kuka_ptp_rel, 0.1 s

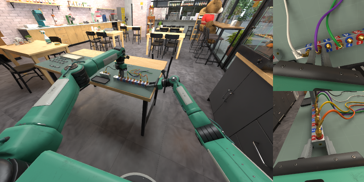R joints 57 4 -37 56 -90 65 -61, 767 90 20, 11 92 -38, 99 -12 0, 35. L joints 91 27 -87 42 -92 93 -19, 802 339 50, 0 0 -100, -55 -83 0, 15. Torso joints 474. Camera 139 23 472, 74 20 -64, 26 -97 0

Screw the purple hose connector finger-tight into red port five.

R: GRIP(24.4)
L: PTP_REL {A1 0.01, A2 -0.12, A3 -0.03, A4 -0.25, A5 0.04, A6 0.13, A7 -5.87}
L: GRIP(8.4)
